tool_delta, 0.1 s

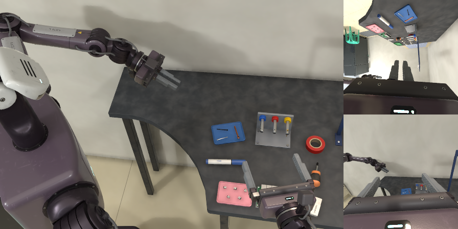R 140 837 483, -17 7 98, 98 9 16, 110. L -96 995 889, 82 40 -42, 50 -14 85, 10. Camera 2042, -8 79 61, 99 11 0

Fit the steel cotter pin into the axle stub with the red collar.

R500500500 L524479538493513487500
